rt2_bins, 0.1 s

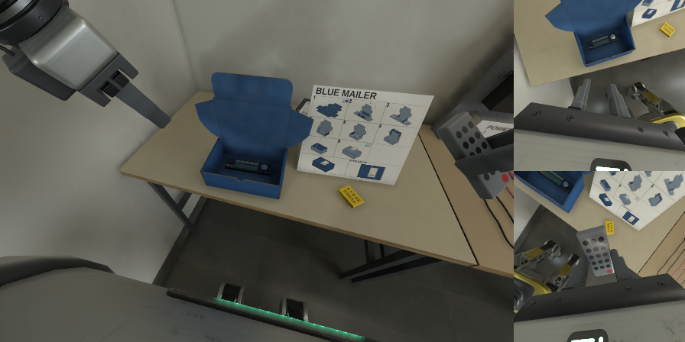R 300 -213 1153, 35 12 -93, 68 -71 17, 41. L 300 210 1153, 39 -13 -91, -50 -86 -9, 33. Base. Head 12 52. Camera 114 16 1293, 61 13 -78, 20 -98 0

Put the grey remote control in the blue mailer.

0 133 138 119 123 133 135 180 128 128 128 128 128 128 179 128 128 128 128 128
